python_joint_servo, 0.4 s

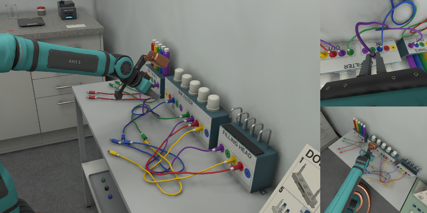R joints -25 -13 123 -7 26 10, 611 238 131, 67 25 -71, -34 94 0, 13. Camera 240 -906 710, 29 84 -46, 95 -32 2
arm.servo_j([-0.428, -0.231, 2.141, -0.123, 0.447, 0.168])
arm.gripper.move(0.013)

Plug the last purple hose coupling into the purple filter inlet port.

arm.servo_j([-0.448, -0.130, 2.122, -0.601, 0.462, 0.812])
arm.gripper.move(0.000)
